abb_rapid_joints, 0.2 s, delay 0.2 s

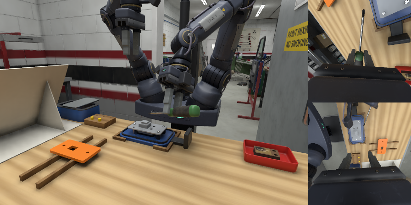R joints -10 33 42 68 -36 102 -43, 452 -48 1202, 0 -2 -100, 100 0 0, 52. L joints -18 24 1 107 -51 36 -67, 524 124 1033, 49 1 -87, -76 50 -42, 26. Torso joints 539. Base. Camera 982 274 1198, -88 -39 -28, -41 91 1
T_ROB_R: MoveAbsJ [-9.7,33.3,42.1,68.3,-35.9,101.9,-42.7], vmax, fine, tool0;
T_ROB_R: g_MoveTo 51.8;
T_ROB_L: MoveAbsJ [-18.0,24.2,1.5,107.1,-51.3,36.4,-66.7], vmax, fine, tool0;
T_ROB_L: g_MoveTo 26.2;
Set_torso [538.9];
Set_base [0.0,0.0,0.0];

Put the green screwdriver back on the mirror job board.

T_ROB_R: MoveAbsJ [-9.8,33.3,42.1,68.3,-35.9,102.0,-42.6], vmax, fine, tool0;
T_ROB_L: MoveAbsJ [-5.2,34.0,3.9,83.8,-26.4,61.1,-76.7], vmax, fine, tool0;
T_ROB_L: g_MoveTo 0.1;
Set_base [-0.1,0.0,0.0];
